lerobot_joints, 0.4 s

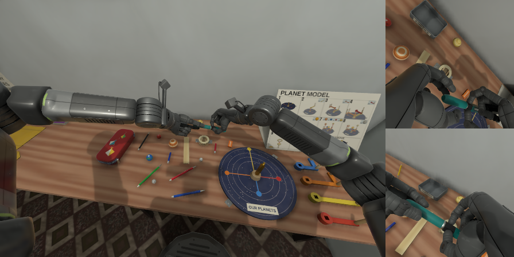R joints 75 34 -63 102 66 -60 53, 534 -5 166, -14 48 -87, 95 32 2, 4, tips 18 33 107, 18 59 109, 7 45 63, -10 43 56, -21 42 51. L joints 118 45 -116 119 65 -39 166, 516 52 198, 23 -89 -40, -58 -45 68, 30, tips 15 -24 125, 23 -69 125, 6 -69 125, -10 -41 65, -21 -39 59. Torso joints 215. Head 9 38. Camera 138 13 554, 70 12 -70, 15 -99 -2
{"right_j1.pos": 75.1, "right_j2.pos": 33.8, "right_j3.pos": -63.4, "right_j4.pos": 101.6, "right_j5.pos": 66.5, "right_j6.pos": -60.1, "right_j7.pos": 53.4, "right_grip.pos": 4, "right_thumb_x.pos": 18.0, "right_thumb_y.pos": 33.1, "right_thumb_z.pos": 107.3, "right_index_x.pos": 18.3, "right_index_y.pos": 58.8, "right_index_z.pos": 108.5, "right_middle_x.pos": 6.5, "right_middle_y.pos": 45.3, "right_middle_z.pos": 62.7, "right_ring_x.pos": -10.0, "right_ring_y.pos": 43.3, "right_ring_z.pos": 56.4, "right_little_x.pos": -21.4, "right_little_y.pos": 41.6, "right_little_z.pos": 51.3, "left_j1.pos": 118.3, "left_j2.pos": 45.2, "left_j3.pos": -116.4, "left_j4.pos": 118.9, "left_j5.pos": 64.9, "left_j6.pos": -38.9, "left_j7.pos": 165.5, "left_grip.pos": 32, "left_thumb_x.pos": 14.7, "left_thumb_y.pos": -24.0, "left_thumb_z.pos": 124.6, "left_index_x.pos": 23.4, "left_index_y.pos": -69.4, "left_index_z.pos": 125.0, "left_middle_x.pos": 6.3, "left_middle_y.pos": -69.3, "left_middle_z.pos": 125.3, "left_ring_x.pos": -10.0, "left_ring_y.pos": -41.2, "left_ring_z.pos": 65.3, "left_little_x.pos": -21.5, "left_little_y.pos": -39.3, "left_little_z.pos": 59.0, "t1.pos": 215.1, "pan.pos": 8.6, "tilt.pos": 37.7}

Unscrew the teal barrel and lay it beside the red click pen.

{"right_j1.pos": 75.0, "right_j2.pos": 33.8, "right_j3.pos": -63.4, "right_j4.pos": 101.6, "right_j5.pos": 66.4, "right_j6.pos": -60.1, "right_j7.pos": 53.4, "right_grip.pos": 0, "right_thumb_x.pos": 20.5, "right_thumb_y.pos": 58.0, "right_thumb_z.pos": 89.3, "right_index_x.pos": 23.6, "right_index_y.pos": 35.6, "right_index_z.pos": 91.2, "right_middle_x.pos": 6.5, "right_middle_y.pos": 45.4, "right_middle_z.pos": 62.7, "right_ring_x.pos": -10.1, "right_ring_y.pos": 43.5, "right_ring_z.pos": 56.0, "right_little_x.pos": -21.0, "right_little_y.pos": 41.7, "right_little_z.pos": 51.4, "left_j1.pos": 87.2, "left_j2.pos": 54.4, "left_j3.pos": -93.9, "left_j4.pos": 124.2, "left_j5.pos": 12.9, "left_j6.pos": -36.9, "left_j7.pos": 150.9, "left_grip.pos": 32, "left_thumb_x.pos": 14.8, "left_thumb_y.pos": -24.1, "left_thumb_z.pos": 124.7, "left_index_x.pos": 23.4, "left_index_y.pos": -69.4, "left_index_z.pos": 125.0, "left_middle_x.pos": 6.2, "left_middle_y.pos": -69.4, "left_middle_z.pos": 124.6, "left_ring_x.pos": -10.0, "left_ring_y.pos": -41.4, "left_ring_z.pos": 65.8, "left_little_x.pos": -20.6, "left_little_y.pos": -39.3, "left_little_z.pos": 59.6, "t1.pos": 215.4, "pan.pos": 8.6, "tilt.pos": 37.7}
